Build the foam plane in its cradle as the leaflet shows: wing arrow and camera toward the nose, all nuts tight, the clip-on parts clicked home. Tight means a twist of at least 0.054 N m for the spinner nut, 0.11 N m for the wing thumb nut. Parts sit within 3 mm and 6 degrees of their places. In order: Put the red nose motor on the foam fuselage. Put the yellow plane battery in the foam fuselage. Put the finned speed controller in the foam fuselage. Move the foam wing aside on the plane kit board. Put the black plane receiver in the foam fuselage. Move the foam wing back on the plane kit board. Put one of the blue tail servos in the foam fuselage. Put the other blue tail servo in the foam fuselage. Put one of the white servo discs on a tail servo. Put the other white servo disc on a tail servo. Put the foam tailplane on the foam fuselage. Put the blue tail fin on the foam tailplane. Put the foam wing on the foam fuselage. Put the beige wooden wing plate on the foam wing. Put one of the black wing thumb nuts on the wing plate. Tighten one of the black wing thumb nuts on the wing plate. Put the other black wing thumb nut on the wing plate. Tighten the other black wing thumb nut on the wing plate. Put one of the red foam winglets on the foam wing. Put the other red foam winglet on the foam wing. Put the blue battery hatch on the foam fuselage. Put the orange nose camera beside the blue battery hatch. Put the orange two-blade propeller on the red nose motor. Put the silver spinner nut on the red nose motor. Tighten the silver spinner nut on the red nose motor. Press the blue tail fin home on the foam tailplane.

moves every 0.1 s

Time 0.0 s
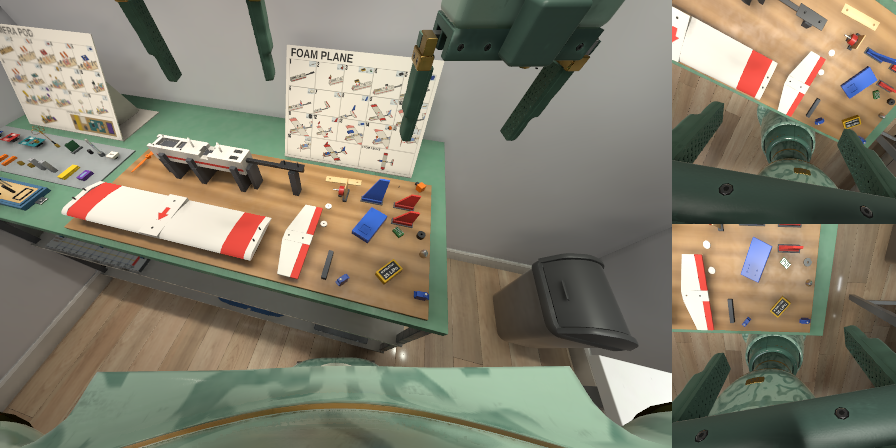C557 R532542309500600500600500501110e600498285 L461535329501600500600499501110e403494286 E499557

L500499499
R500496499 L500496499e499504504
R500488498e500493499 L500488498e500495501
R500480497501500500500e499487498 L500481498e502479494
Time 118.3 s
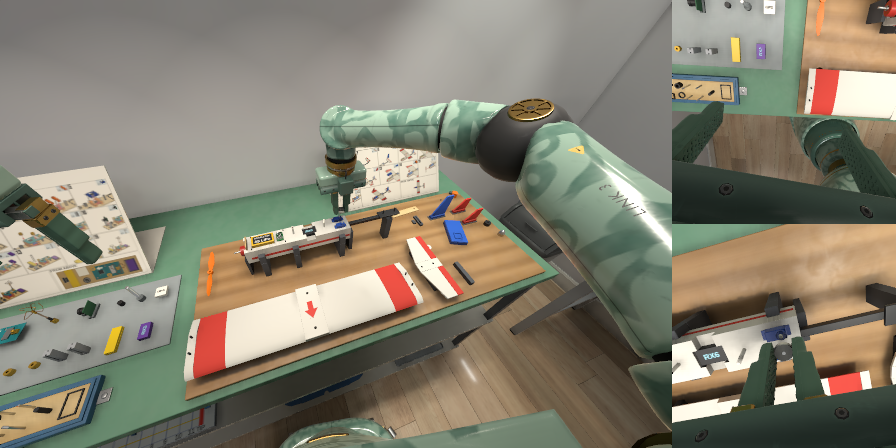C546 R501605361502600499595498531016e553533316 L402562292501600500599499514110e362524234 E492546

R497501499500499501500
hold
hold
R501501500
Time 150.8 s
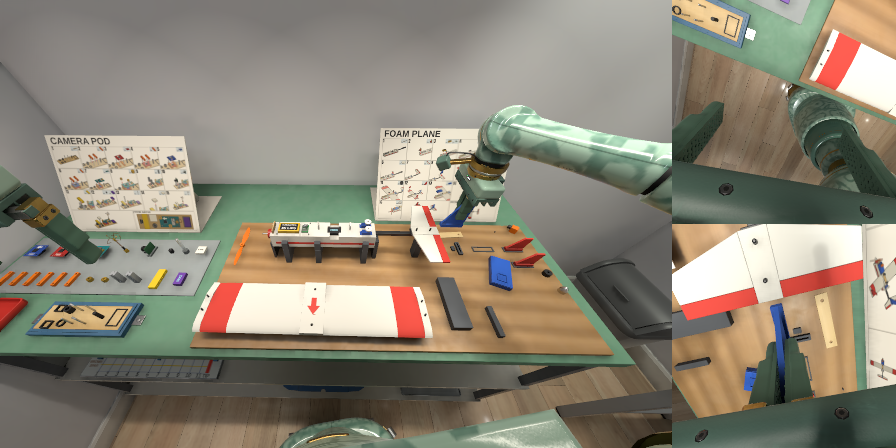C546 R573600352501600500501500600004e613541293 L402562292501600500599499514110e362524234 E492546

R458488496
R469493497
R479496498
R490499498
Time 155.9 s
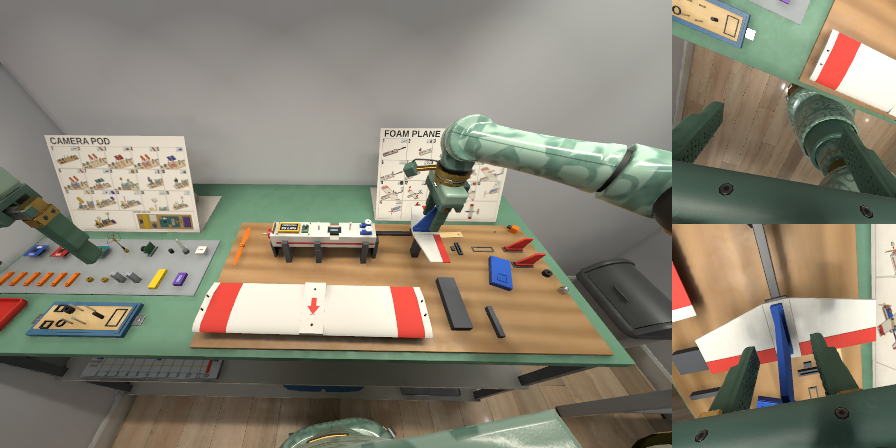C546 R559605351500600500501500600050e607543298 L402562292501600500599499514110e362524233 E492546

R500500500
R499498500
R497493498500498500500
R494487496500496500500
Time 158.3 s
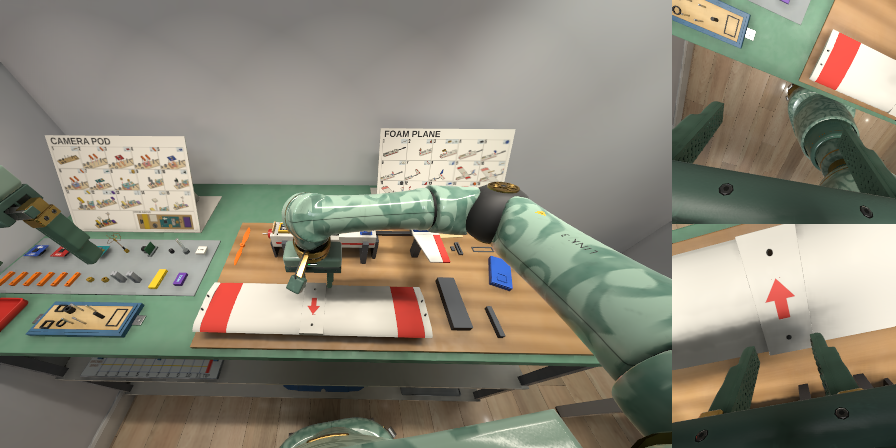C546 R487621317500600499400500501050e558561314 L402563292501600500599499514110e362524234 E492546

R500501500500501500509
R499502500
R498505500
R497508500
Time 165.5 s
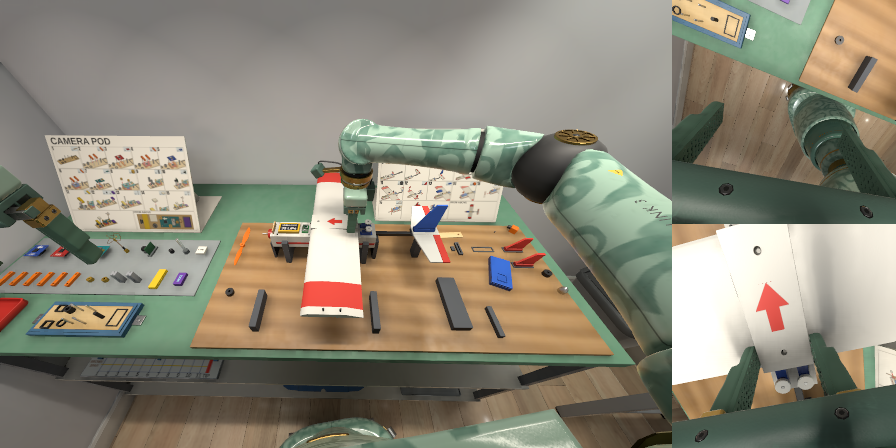C546 R507607352498600500501500600048e570542315 L402563292501600500599499514110e362524233 E492546

R501509499
R501509499
R501507499
R500504499
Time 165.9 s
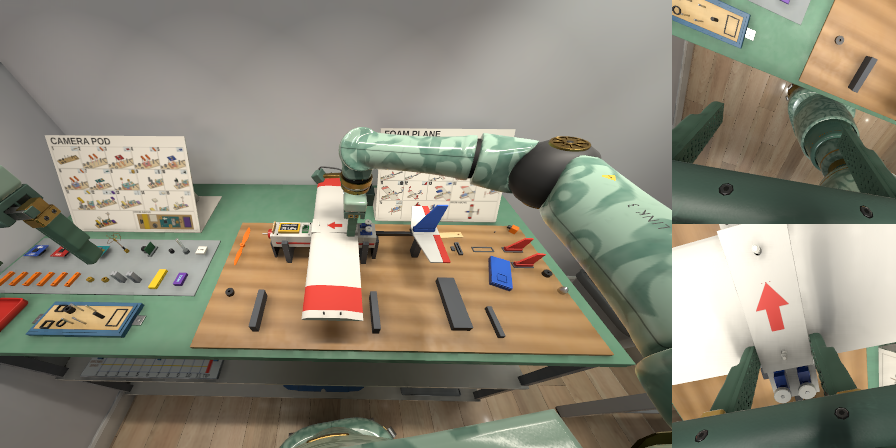C546 R508611352498600500501500600048e570544315 L402563292501600500599499514110e362524233 E492546

hold
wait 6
R500499499
R500499499500500500512
hold
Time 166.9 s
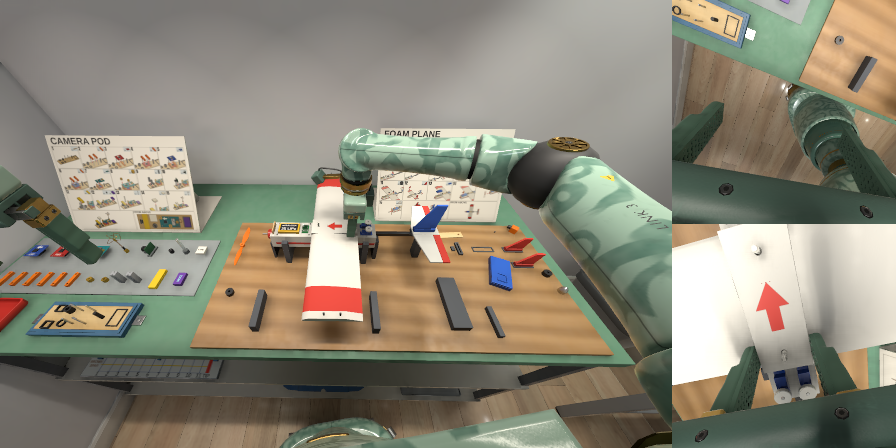C546 R507611352498600500501500600057e570544315 L402563292501600500599499514110e362524233 E492546

hold
hold
R501498500
R501496499
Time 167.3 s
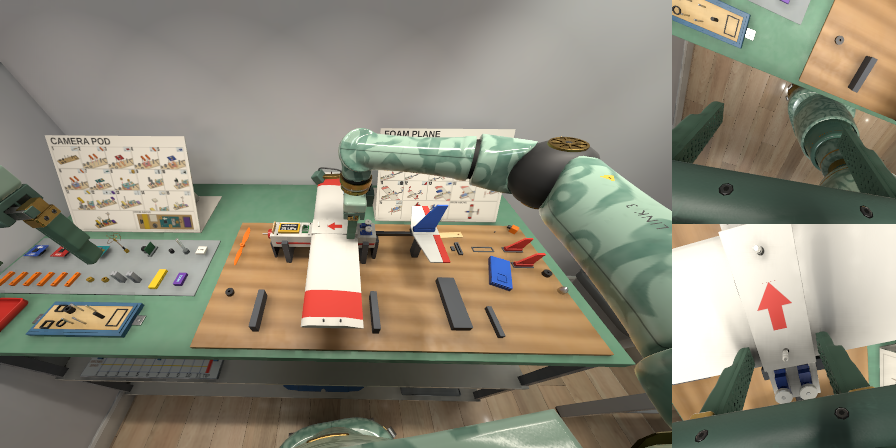C546 R508611352498600500501500600060e570544315 L402563292501600500599499514110e362524233 E492546

R501493499
R504489500
R510484502500499500500
R520480505
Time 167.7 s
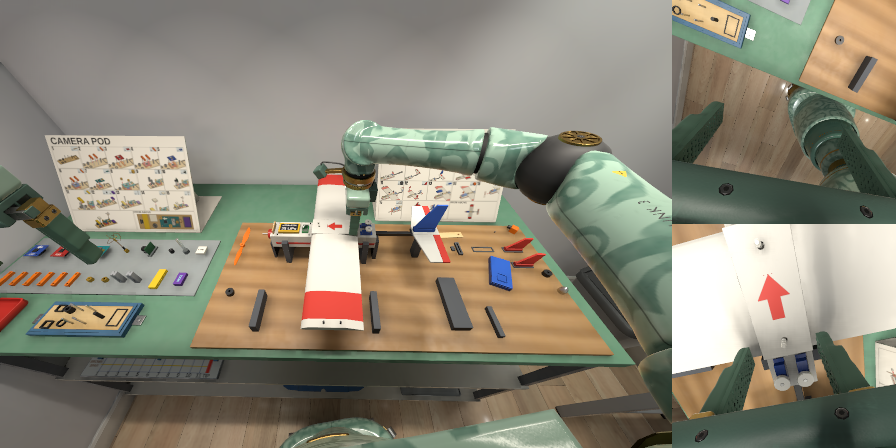C546 R510606353498600500501500600060e572542315 L402563292501600500599499514110e362524233 E492546

R530478507
R542477509500499499500
R550476511
R554476512500498499500
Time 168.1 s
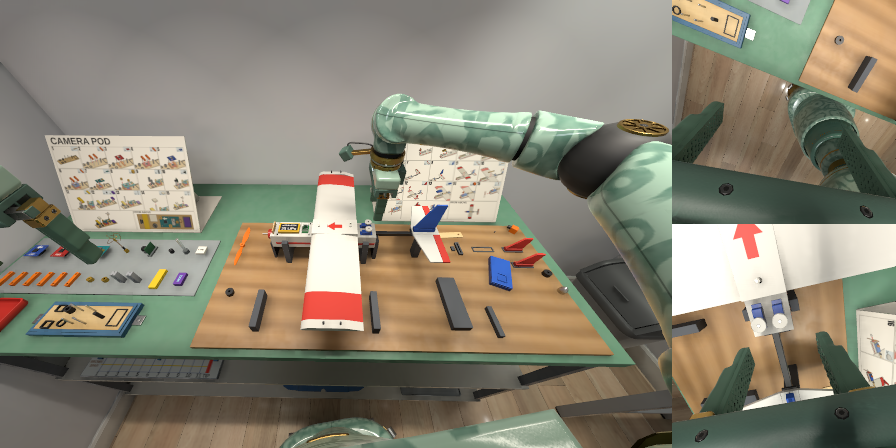C546 R526597356498600500500499600060e584537312 L402563292501600500599499514110e362524233 E492546

R556476513
R556478513500499499500
R555482513500499499500
R554492512500499499500
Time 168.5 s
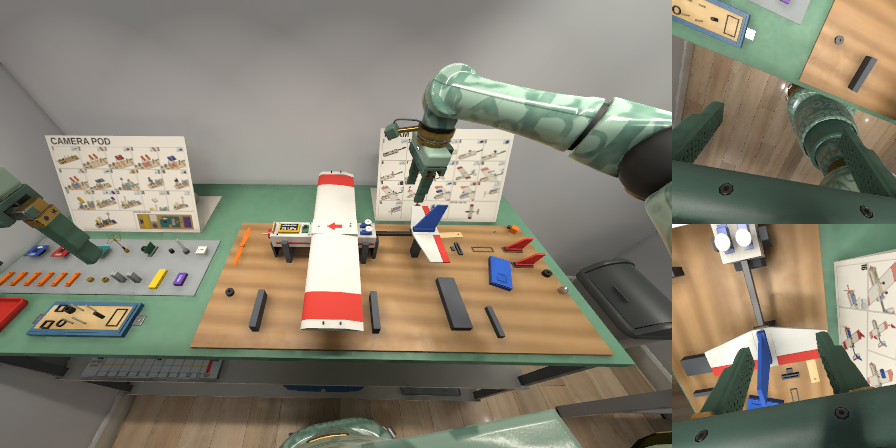C546 R549588362499600501497499600060e596534306 L402563292501600500599499514110e362524234 E492546

R552503512500499499500
R547517511500499499500
R541531509500499499500
R534543508501499499500
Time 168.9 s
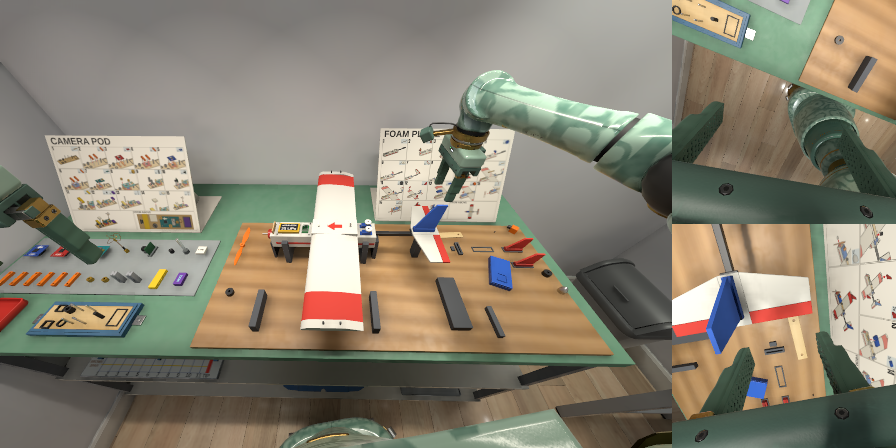C546 R569594366500600500496500600060e602539302 L402563292501600500599499514110e362524234 E492546

R528551507
R523555506e500523498
R519555505e497522500
R515550504
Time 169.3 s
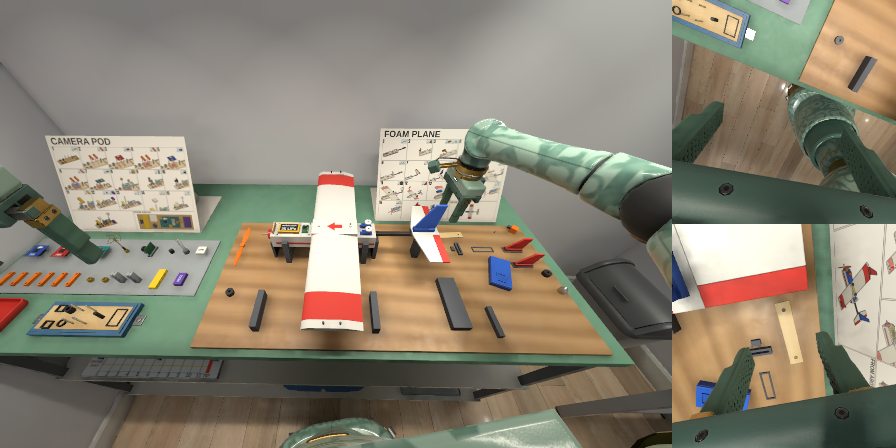C546 R580616369500600500495500600060e602549301 L402563292501600500599499514110e362524233 E492546

R511543502
R506530502
R503519501
hold
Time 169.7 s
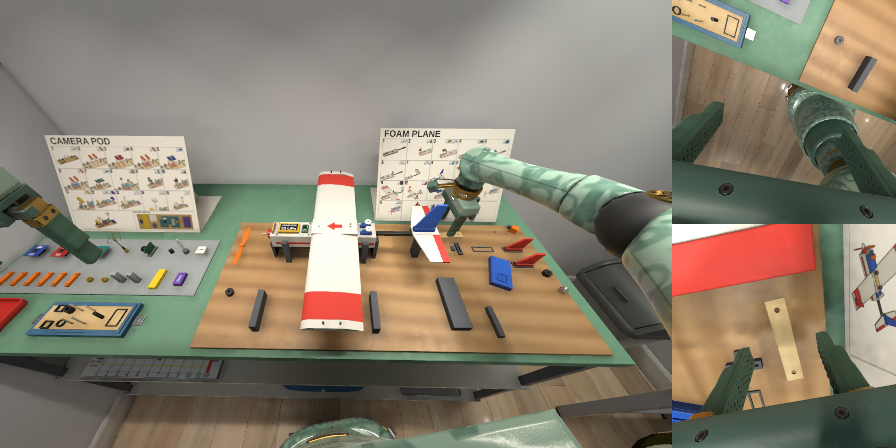C546 R584630370500600500495500600060e600556302 L402562292501600500599499514110e362524233 E492546

R500502500
hold
R500500500500499500500
hold
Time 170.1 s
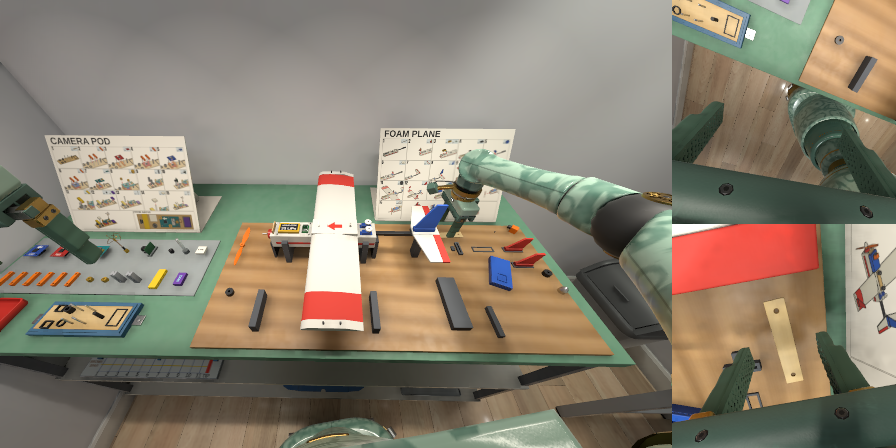C546 R584631370500600500494500600060e600556302 L402562292501600500599499514110e362524233 E492546

hold
R500499499
R500499499500500500474
hold
R501500500
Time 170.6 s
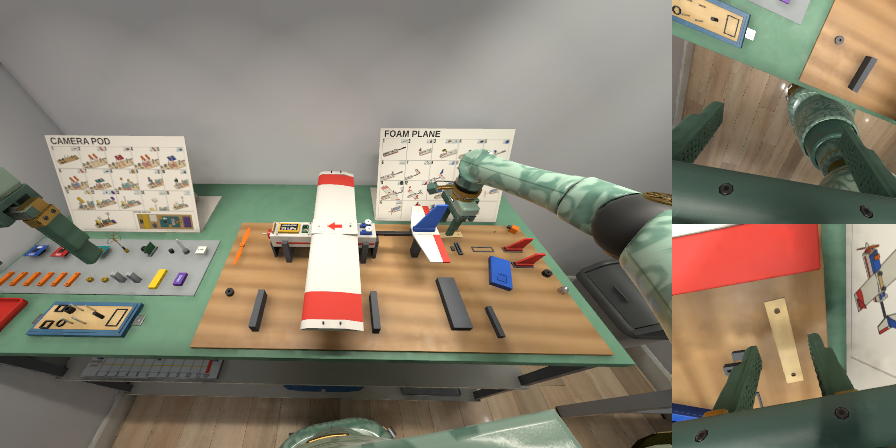C546 R584631370500600500494500600034e600556302 L402562292501600500599499514110e362524233 E492546

R504502500
R507504499
R508506499500500499500
R508507499
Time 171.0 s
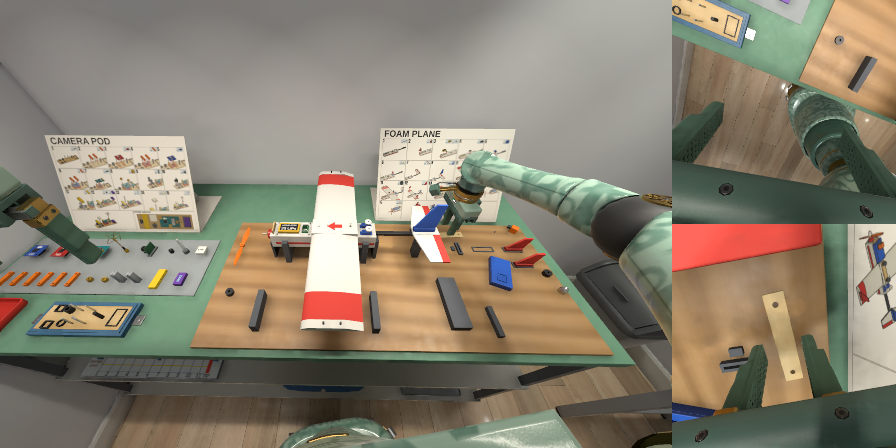C546 R586632369501600500494500600034e600557301 L402562292501600500599499514110e362524233 E492546

R505509499
R503511499
R501513499
R500513500
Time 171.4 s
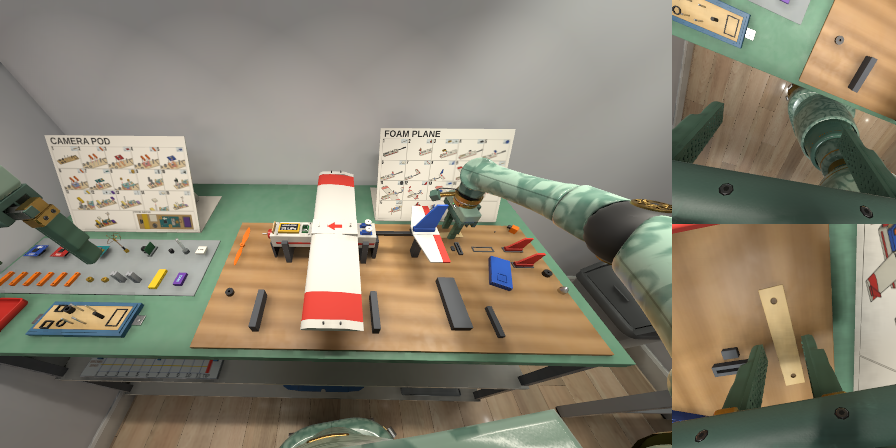C546 R588637369501600500494500600034e599559301 L402562292501600500599499514110e362524233 E492546

R500510500
hold
hold
R500499499500500500466
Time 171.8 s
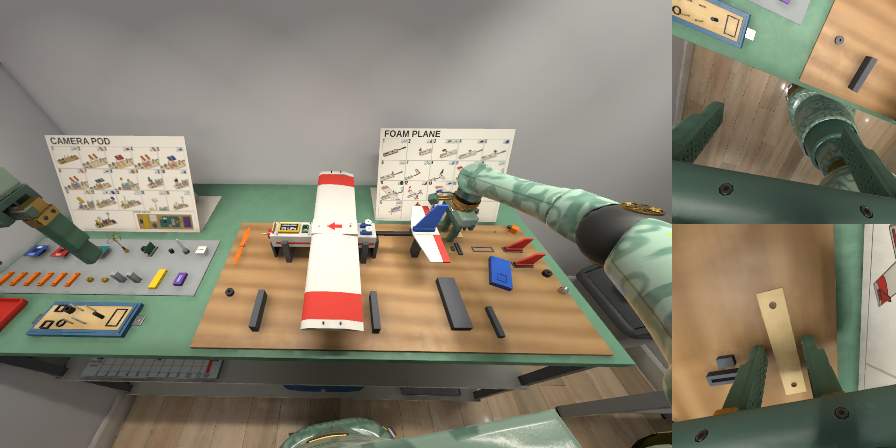C546 R588640369501600500494500600034e598561302 L402562292501600500599499514110e362524233 E492546

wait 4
R500500500
hold
hold
R500497500
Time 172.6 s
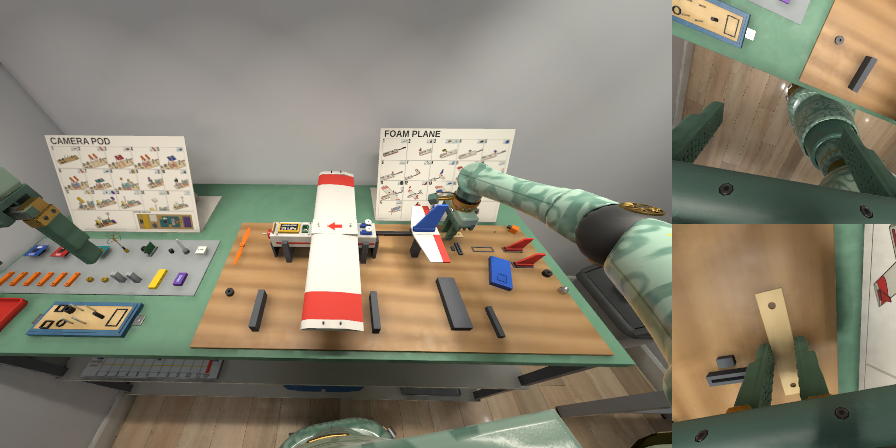C546 R587640369501600500494500600021e598561302 L402562292501600500599499514110e362524233 E492546

R500493499
R500485499
R499477499
R497465499
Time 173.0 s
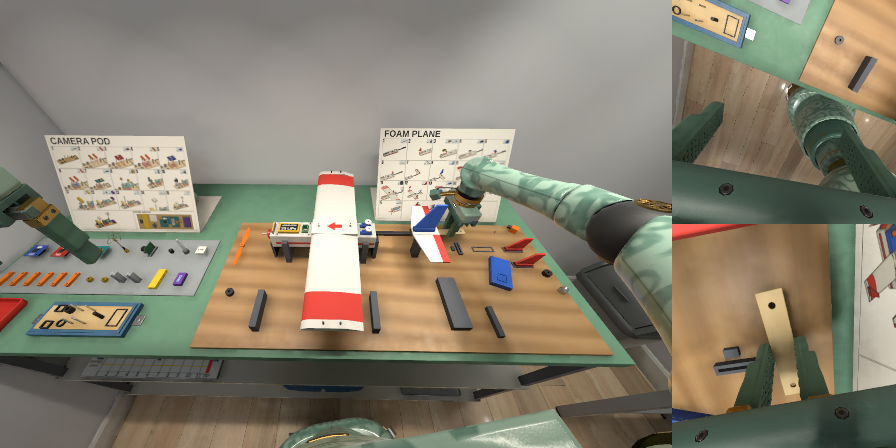C546 R587634369501600500494500600021e600558301 L402562292501600500599499514110e362524233 E492546

R495456498e511476497
R489450496
R483448494
R474451492
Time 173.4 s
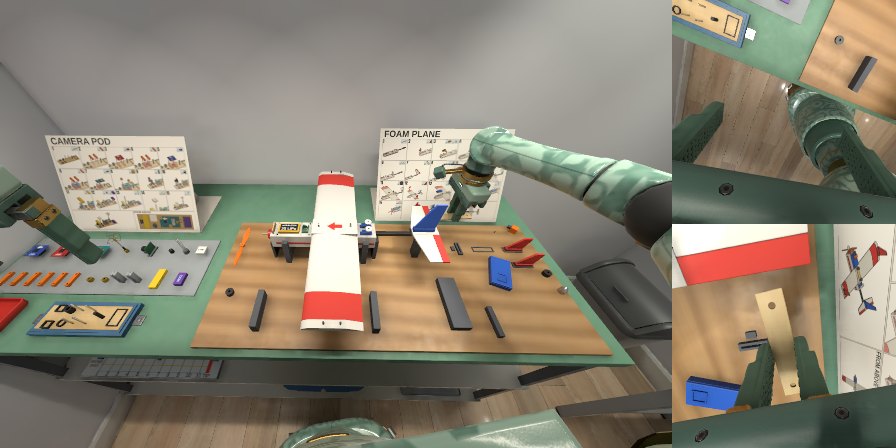C546 R583614368501600501494499600021e605548300 L402563292501600500599499514110e362524234 E492546

R466455490499501500500
R457460487
R452464485499501500500
R448470485499501500500
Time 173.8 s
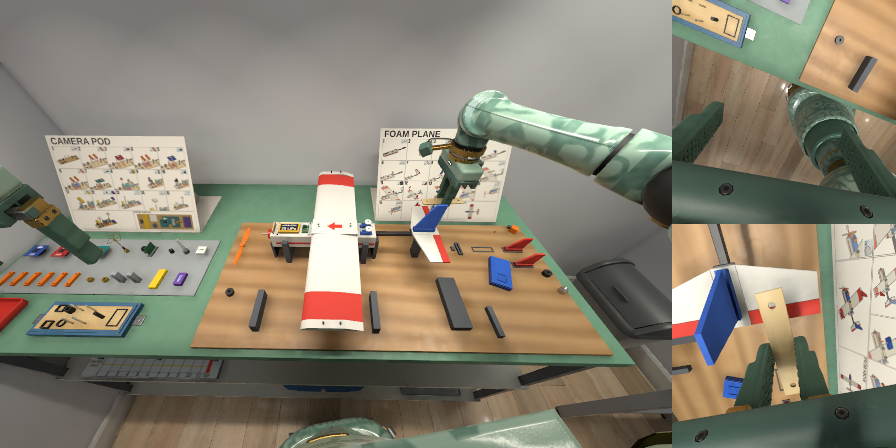C546 R566597363502600501496499600021e603540301 L402563292501600500599499514110e362524234 E492546

R446475485499502500500e481482512
R445484484e478484513
R444494483
R443504483500501501500
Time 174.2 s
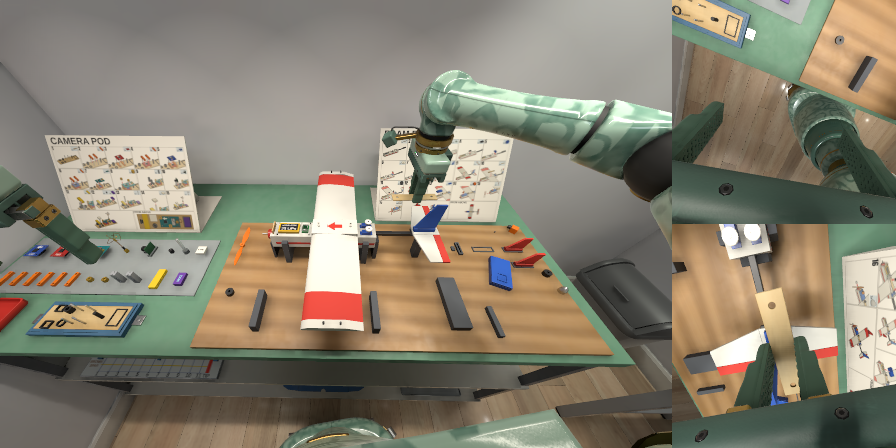C546 R543590357502600500498500600021e594534307 L402562292501600500599499514110e362524234 E492546

R443511484500502501500
R443517484
R444519484500501500500
R450517485500502500500
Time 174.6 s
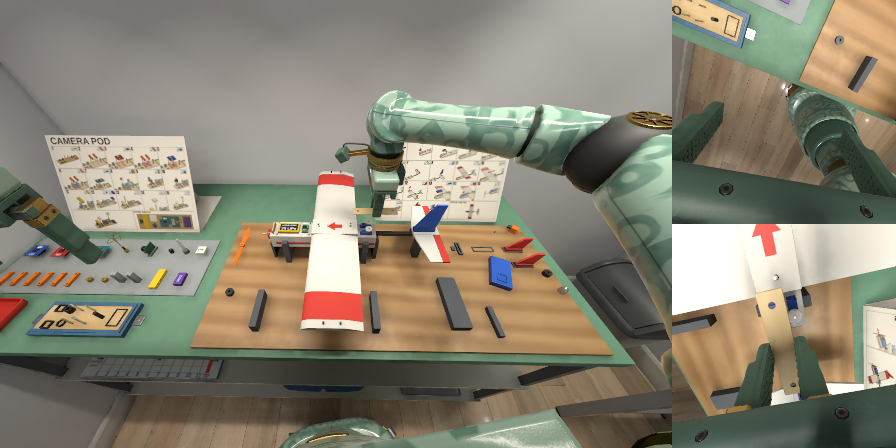C546 R519597351502600500500500600021e580536313 L402562292501600500599499514110e362524234 E492546

R458513487
R470510491
R481507494500500501500
R491503497
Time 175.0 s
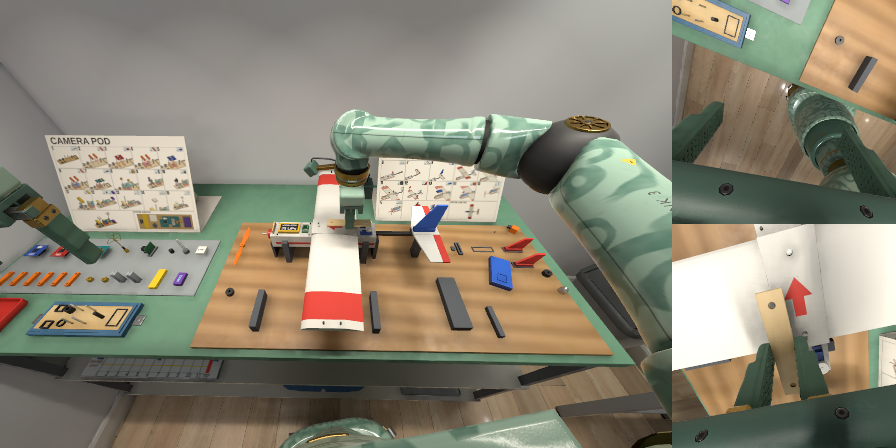C546 R505601347502600500501500600021e569538315 L402562292501600500599499514110e362524234 E492546

hold
hold
hold
R499500501
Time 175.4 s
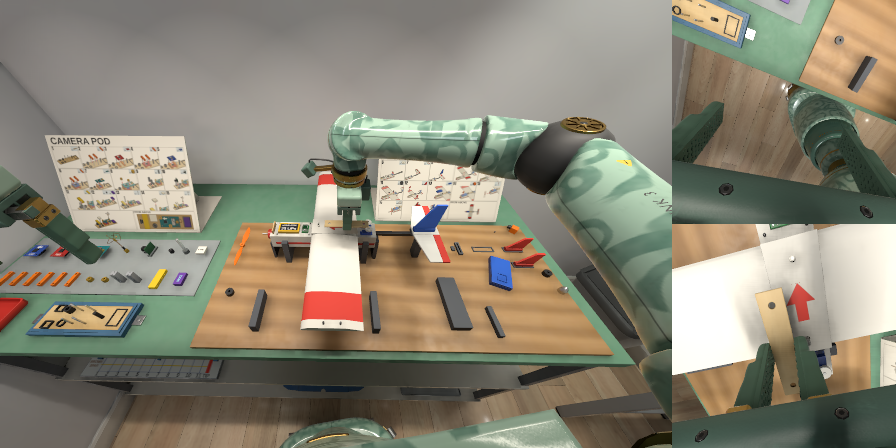C546 R505602347501600500501500600021e569538315 L402562292501600500599499514110e362524234 E492546

R497500502
R492501505
R489502509
R487503511
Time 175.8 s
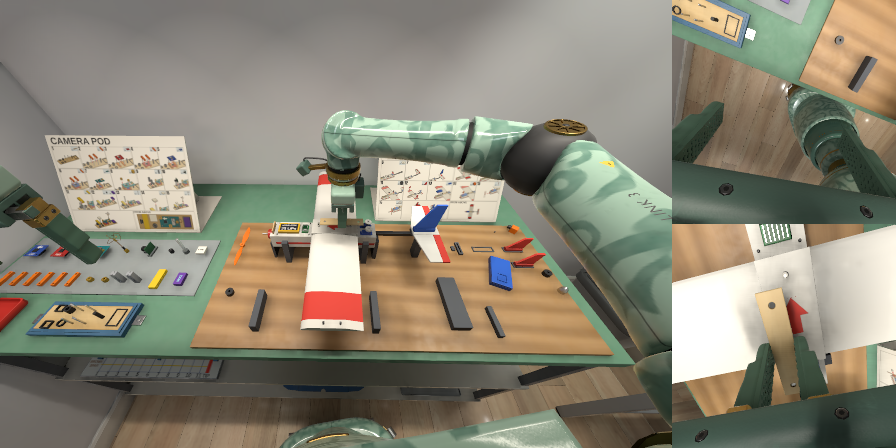C546 R501602350502600500501500600021e565539316 L402562292501600500599499514110e362524234 E492546

R487504511
R490505508
R494505504
R498506502
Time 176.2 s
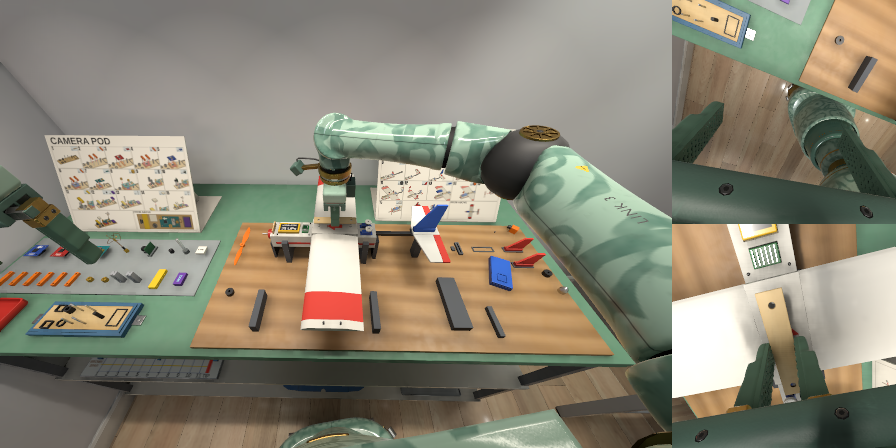C546 R497605353502600500501500600021e559541316 L402562292501600500599499514110e362524233 E492546

R500507500
R500508499
R500507500
R500507500
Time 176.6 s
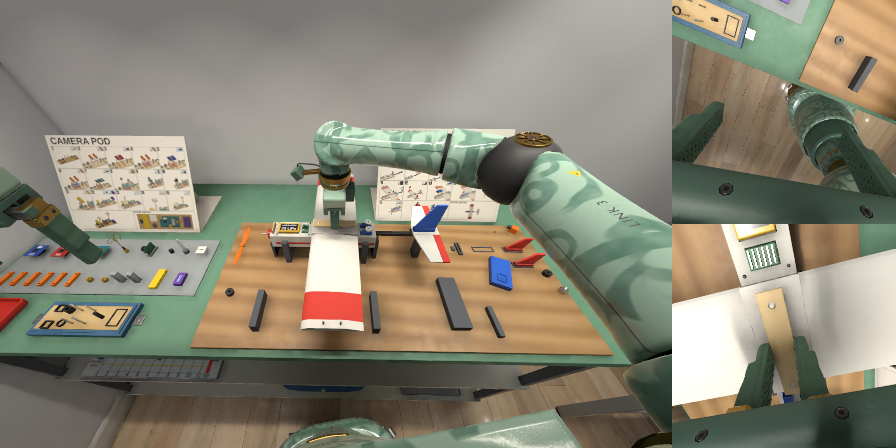C546 R497608353502600500501500600021e558543316 L402562292501600500599499514110e362524233 E492546

R500507499
hold
R500501500
hold
hold
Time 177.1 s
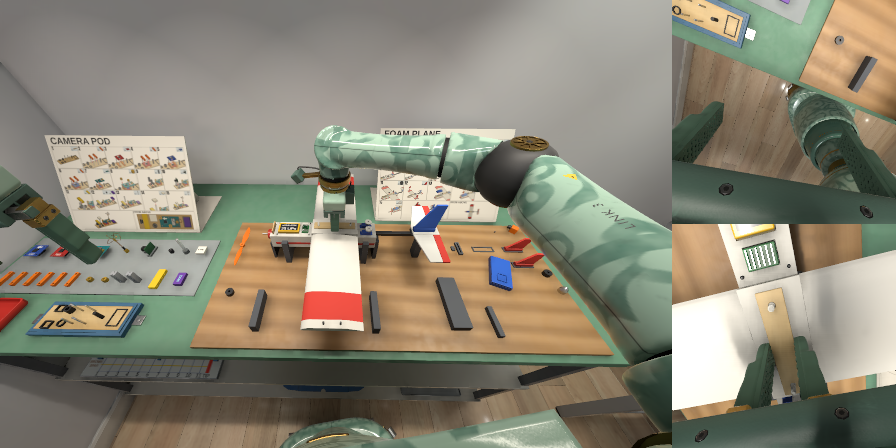C546 R497610353502600500501500600021e558544316 L402562292501600500599499514110e362524233 E492546

R501499499500501500511
hold
hold
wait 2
R500497500
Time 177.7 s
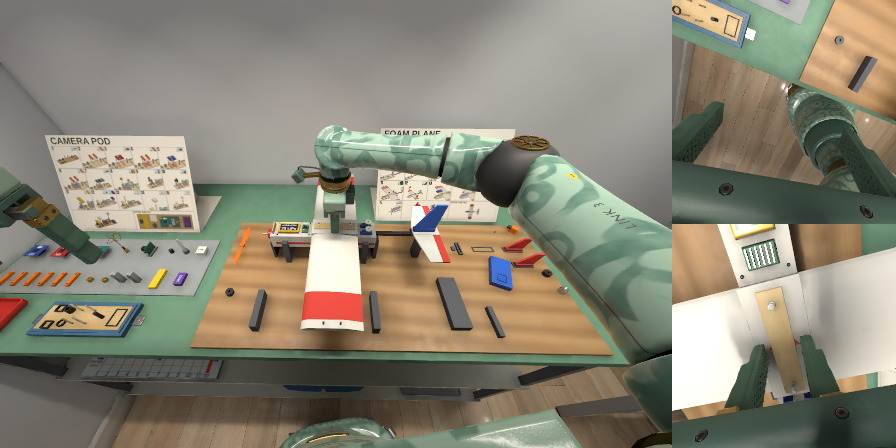C546 R498610353502600500502500600032e558544316 L402562292501600500599499514110e362524233 E492546

R500494500
R504489499
R510485498
R521481497
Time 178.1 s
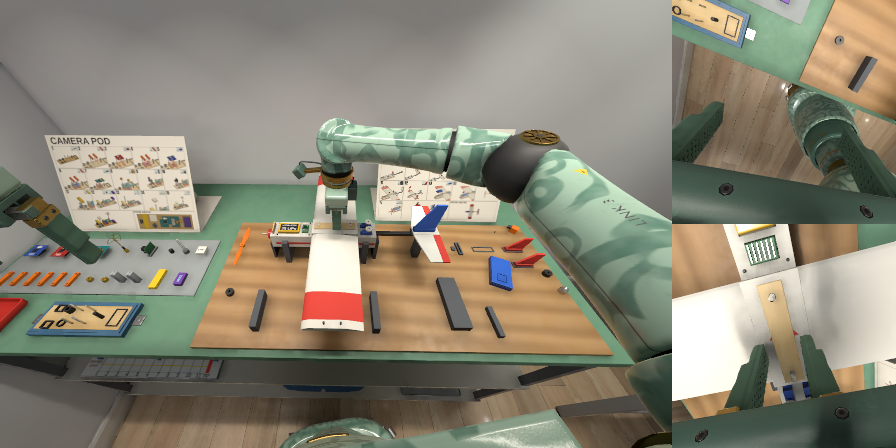C546 R499606352501600500502500600032e561542316 L402562292501600500599499514110e362524233 E492546

R532479495
R544479494
R553479493
R559480492
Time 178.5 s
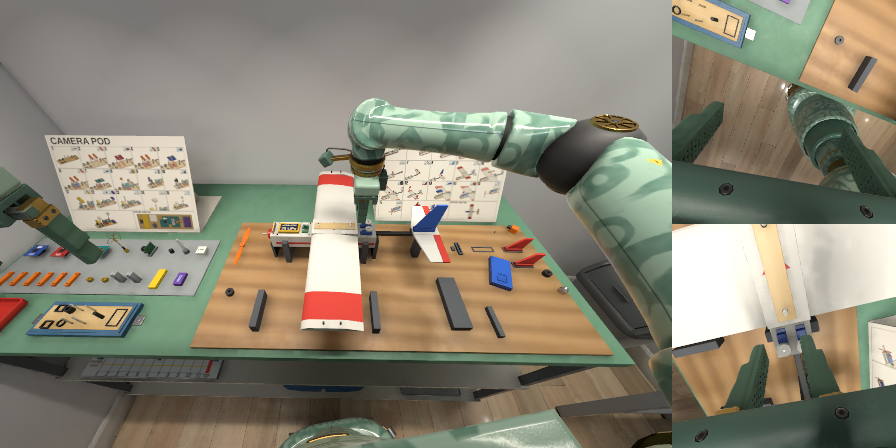C546 R516597350501600501502499600032e578537313 L402562292501600500599499514110e362524233 E492546

R560481492
R560482491
R561483491e545490474
R561484492
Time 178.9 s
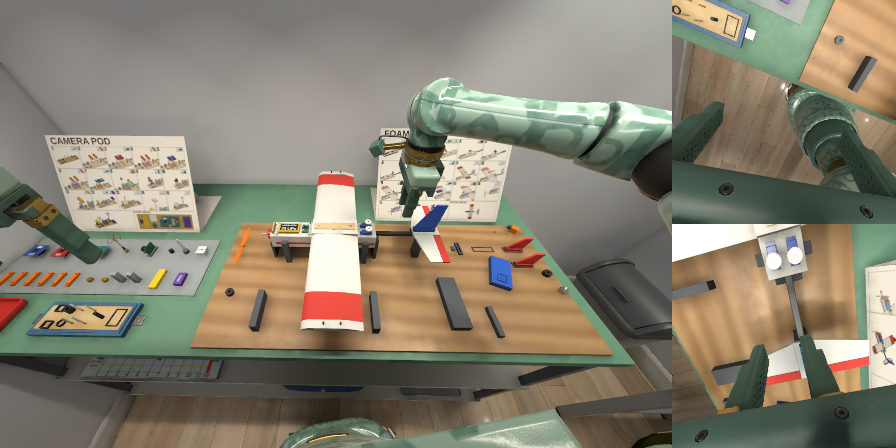C546 R541589347501600501502499600032e599533304 L402562292501600500599499514110e362524233 E492546

R562488492
R561495492
R561502492500500499500
R560510492
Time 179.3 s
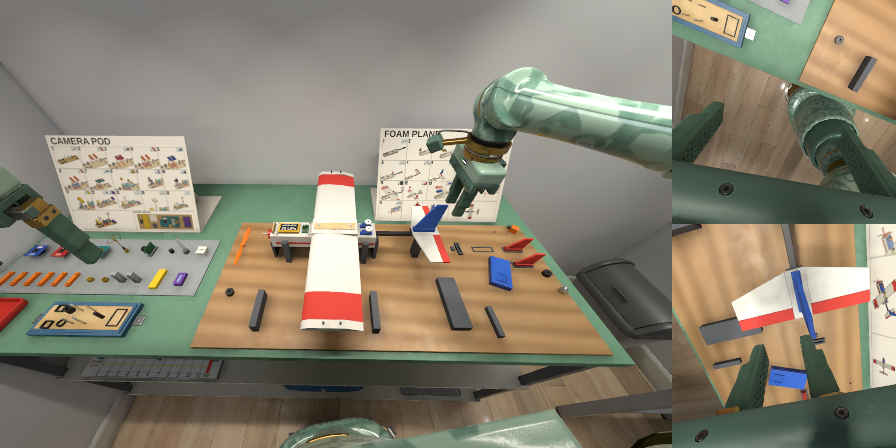C546 R567587343501600501502499600032e615534290 L402563292501600500599499514110e362524233 E492546

R559517492
R558522492500500500500
R557525493
R556526493
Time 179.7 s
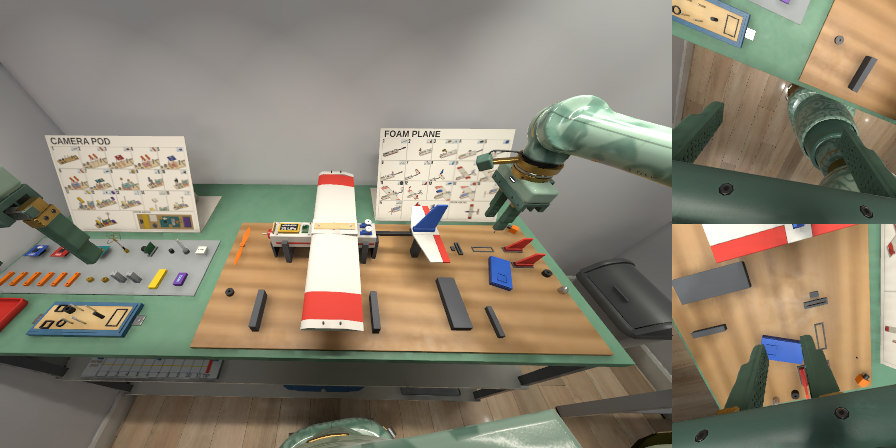C546 R591596340500600500502500600032e625539276 L402562292501600500599499514110e362524233 E492546

R556526493
R556526493
R556525493
R556525493
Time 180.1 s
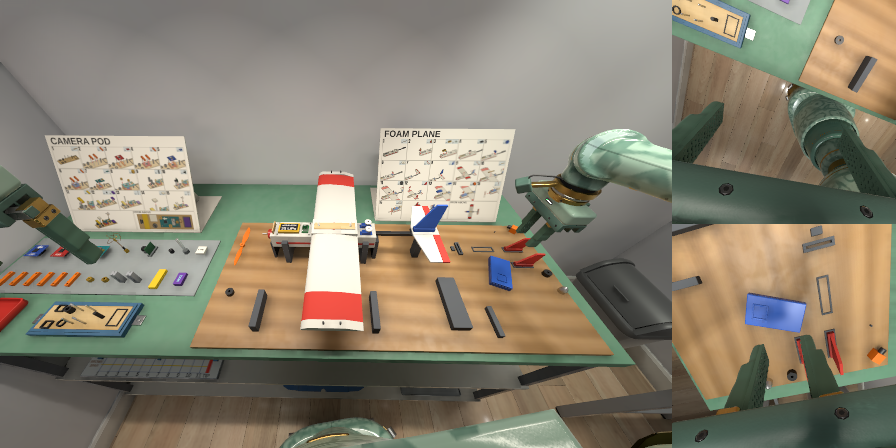C546 R615607337500600500502500600032e630542267 L402562292501600500599499514110e362524234 E492546

R555525493
R550523493
R542520495
R530514496
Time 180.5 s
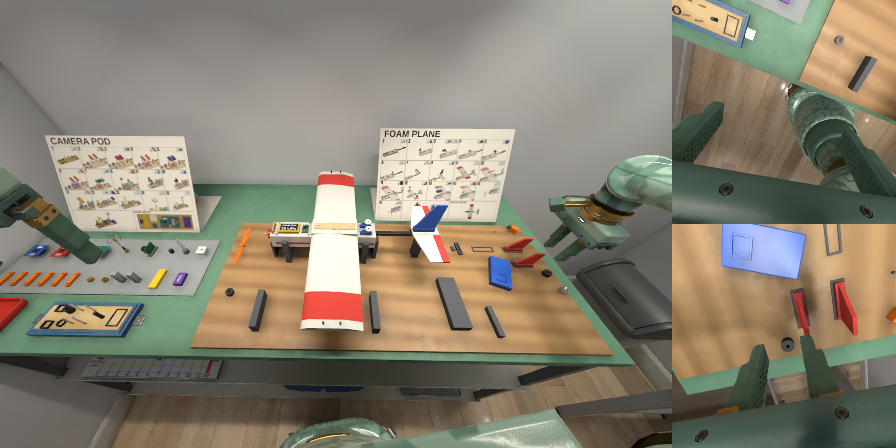C546 R636617334500600500502500600032e631544264 L402562292501600500599499514110e362524234 E492546

R519509498
R509504499
hold
hold
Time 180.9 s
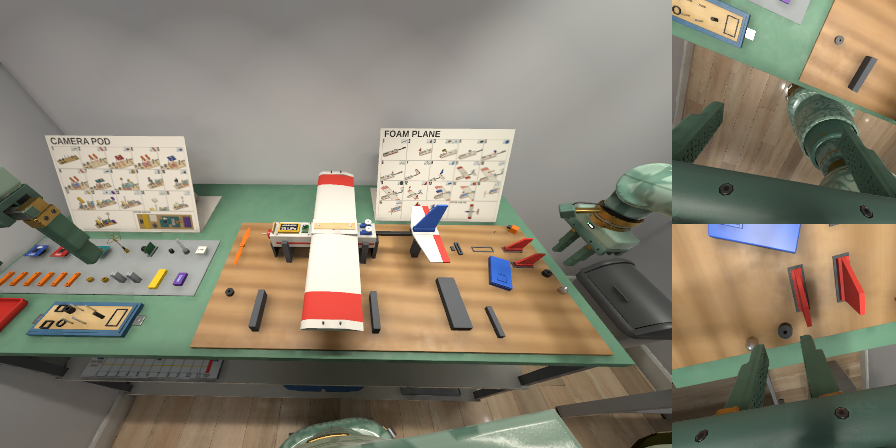C546 R642619333501600500502500600032e631545265 L402562292501600500599499514110e362524233 E492546

hold
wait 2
R499499501
hold
hold
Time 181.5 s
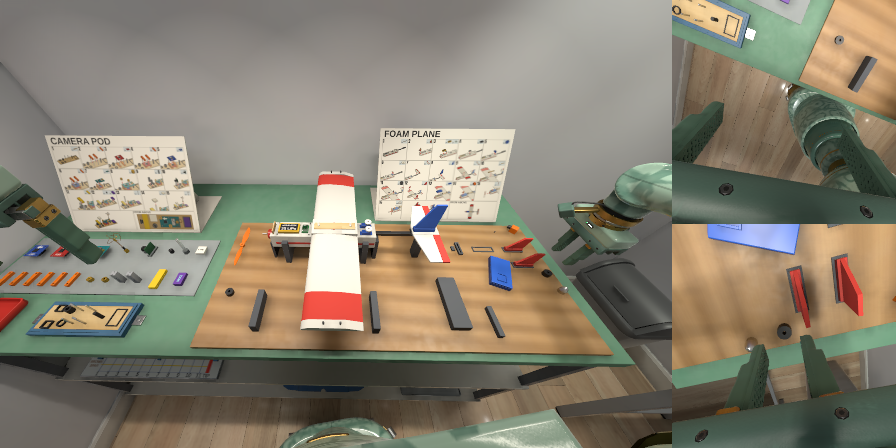C546 R641619334501600500502500600032e631545265 L402562292501600500599499514110e362524234 E492546

hold
R502501499
R503502499
R506503499
R508505499499499500500
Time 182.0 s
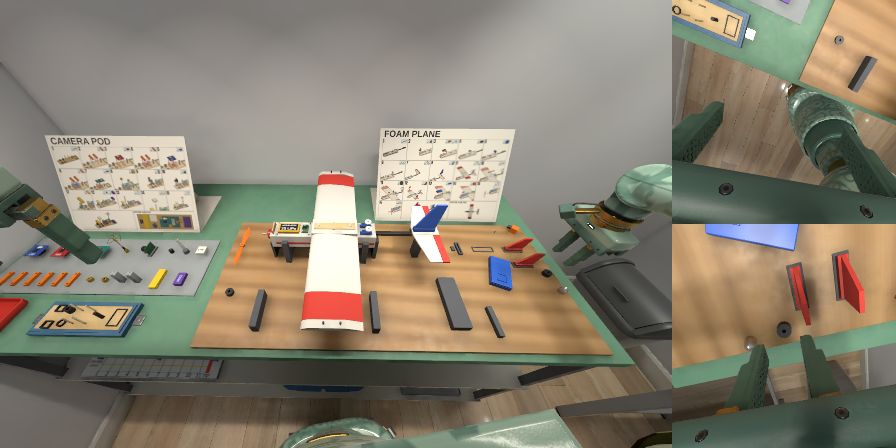C546 R643620333501600500502500600032e630545265 L402562292501600500599499514110e362524234 E492546

R507509498
R504513498
R502517499e498501506
R501521500
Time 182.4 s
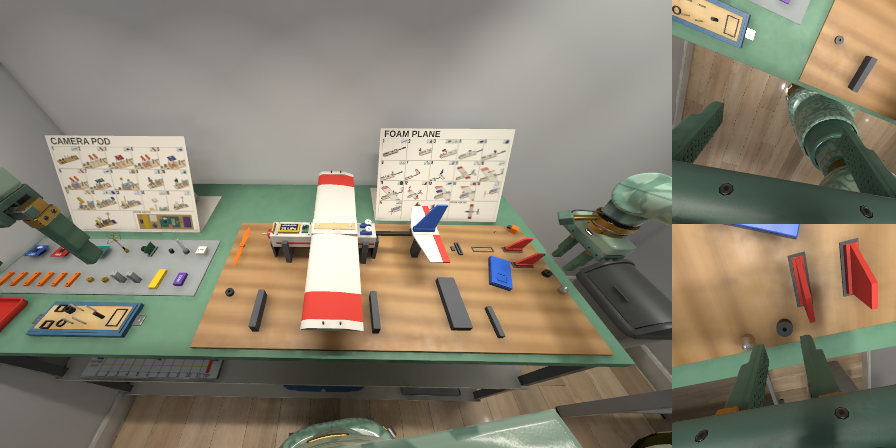C546 R645625333501600499501501600032e630546267 L402562292501600500599499514110e362524234 E492546

R500523501
R500525499
R500525499
R500524499
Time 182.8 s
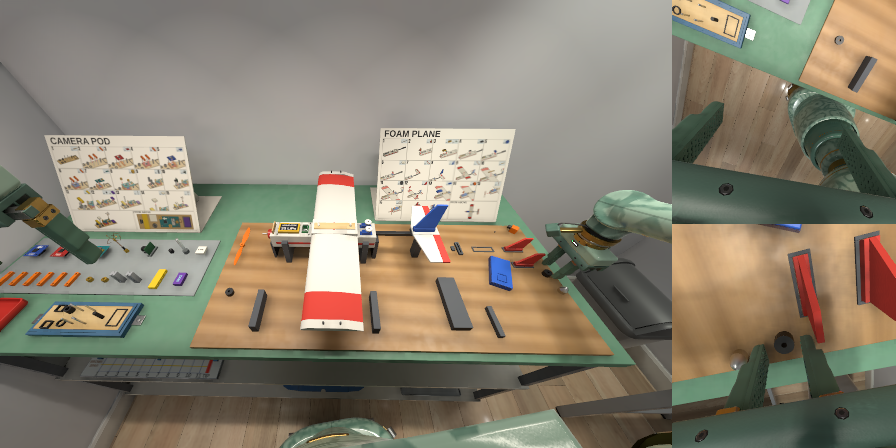C546 R645636333501600499501501600032e628549271 L402562292501600500599499514110e362524233 E492546

R500515500
hold
hold
R500500500
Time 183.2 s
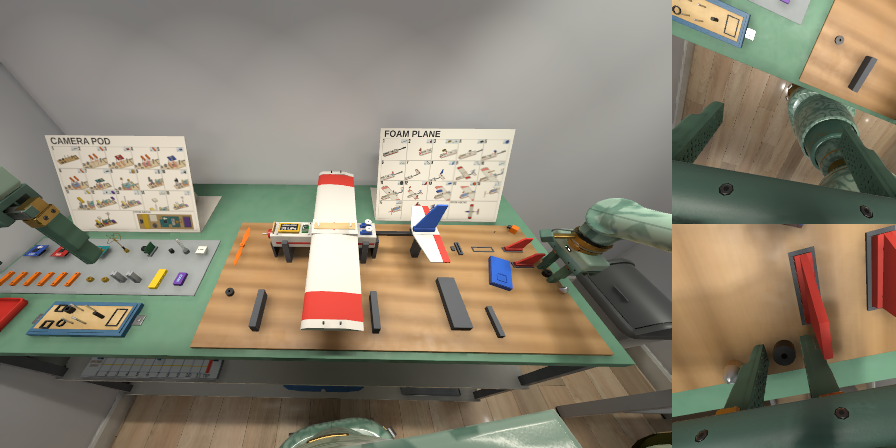C546 R645639333501600499501501600032e627550272 L402562292501600500599499514110e362524234 E492546

R500500500500500500468
hold
hold
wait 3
R500494500
